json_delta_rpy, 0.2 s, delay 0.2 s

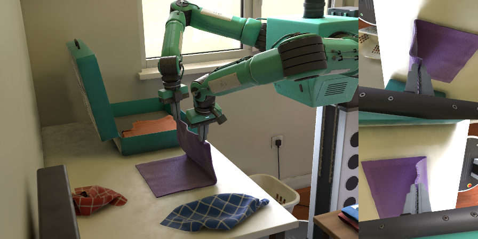R 523 -195 949, -9 0 -100, -99 -13 9, 2. L 512 37 947, -9 -35 -93, 99 2 -10, 3. Base. Camera 1011 1218 1460, -31 -89 -33, -94 35 -4

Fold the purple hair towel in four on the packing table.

{"right": {"position": {"x": 20.8, "y": 0.2, "z": -14.9}, "rotation": {"roll": -0.1, "pitch": 1.8, "yaw": 0.1}, "grip": 0.00}, "left": {"position": {"x": 20.9, "y": 0.0, "z": -15.1}, "rotation": {"roll": 1.0, "pitch": 1.9, "yaw": -0.3}, "grip": 0.05}}
